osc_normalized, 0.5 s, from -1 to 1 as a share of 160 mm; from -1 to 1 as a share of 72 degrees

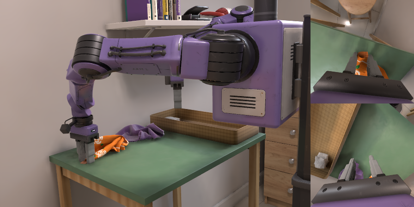R 420 -126 939, 0 0 -100, -55 83 0, 41. L 591 204 794, 0 0 -100, 100 -1 0, 31. Base. Camera -240 884 1185, 59 -78 -20, -80 -60 -5

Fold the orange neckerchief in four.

[0.000, 0.000, 0.000, 0.000, 0.000, 0.000, 0.12, 0.014, 0.001, -0.001, 0.002, 0.001, -0.002, 0.76, 0.000, 0.000, 0.000]
